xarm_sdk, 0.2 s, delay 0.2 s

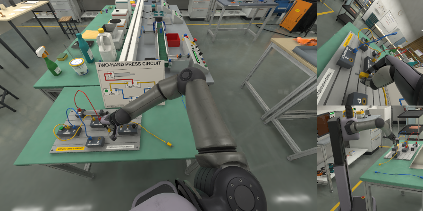R 499 75 98, 7 15 -99, 73 66 15, 7, tips 13 21 104, 14 42 105, 5 38 52, -9 36 47. Base. Camera 119 -34 668, 56 -27 -79, -44 -90 0
arm.set_servo_cartesian([498.7, 75.3, 98.5, 171.2, -3.6, 132.5])
arm.set_gripper_position(69)
arm.move_thumb(12.8, 21.1, 104.2)
arm.move_index(14.0, 42.4, 105.2)
arm.move_middle(5.3, 38.1, 52.5)
arm.move_ring(-8.5, 35.9, 47.2)
base.move(0.0, 0.0, 0.0)

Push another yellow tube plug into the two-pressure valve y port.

arm.set_servo_cartesian([521.6, 75.1, 103.6, 172.7, 12.7, 142.9])
arm.set_gripper_position(0)
arm.move_thumb(14.5, 35.1, 101.0)
arm.move_index(15.0, 34.7, 102.3)
arm.move_middle(5.3, 37.3, 53.0)
base.move(0.1, 0.0, 0.0)
